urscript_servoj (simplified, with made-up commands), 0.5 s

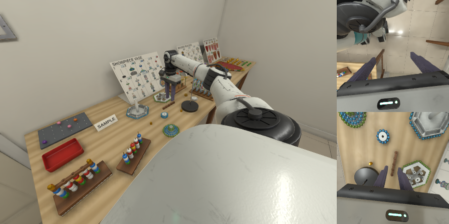R joints 69 71 -58 52 -103 96 -98, 436 -654 68, 0 1 -100, 97 -23 0, 36. L joints 20 116 29 136 -35 101 -126, 195 285 290, 0 0 -100, 0 100 0, 128. Torso joints 288. Base. Head -60 39. Camera 113 -74 488, 39 -67 -63, -87 -50 0
right: servoj([1.2081, 1.2365, -1.0068, 0.9072, -1.7905, 1.6696, -1.7123])
right: rq_move(183)
left: servoj([0.3562, 2.0310, 0.5029, 2.3819, -0.6166, 1.7586, -2.1951])
left: rq_move(0)
set_torso([0.288])
set_base([0.000, 0.000, 0.0000])
set_head([-1.0454, 0.6880])

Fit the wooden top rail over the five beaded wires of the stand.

right: servoj([1.1878, 1.2071, -1.0142, 0.8481, -1.7928, 1.6278, -1.7421])
set_base([0.000, 0.000, -0.0002])
